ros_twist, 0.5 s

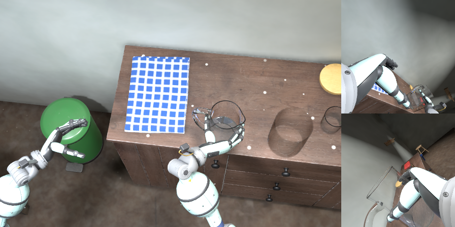R 658 -286 1033, 98 -10 -17, -11 -99 -4, 96, tips 13 -12 122, 20 105 124, 3 102 126, -14 105 122. L 534 159 1072, 17 -98 -5, -98 -18 4, 96, tips 15 12 123, 21 -106 124, 4 -106 125, -13 -107 122. Camera 86 -266 2473, 37 10 -92, 14 -99 -5

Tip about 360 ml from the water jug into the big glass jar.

right_twist: {linear: {x: -0.022, y: -0.063, z: 0.026}, angular: {x: 0.32, y: -0.03, z: 0.54}}
right_gripper: {position: 0.085}
right_thumb: {thumb_x: 0.000, thumb_y: 0.000, thumb_z: 0.000}
right_index: {index_x: 0.000, index_y: 0.000, index_z: 0.000}
right_middle: {middle_x: 0.000, middle_y: 0.000, middle_z: 0.000}
right_ring: {ring_x: 0.000, ring_y: 0.000, ring_z: 0.000}
left_twist: {linear: {x: 0.000, y: 0.000, z: 0.000}, angular: {x: 0.00, y: 0.00, z: 0.00}}
left_gripper: {position: 0.096}
left_thumb: {thumb_x: 0.000, thumb_y: 0.000, thumb_z: 0.000}
left_index: {index_x: 0.000, index_y: 0.000, index_z: 0.000}
left_middle: {middle_x: 0.000, middle_y: 0.000, middle_z: 0.000}
left_ring: {ring_x: 0.000, ring_y: 0.000, ring_z: 0.000}
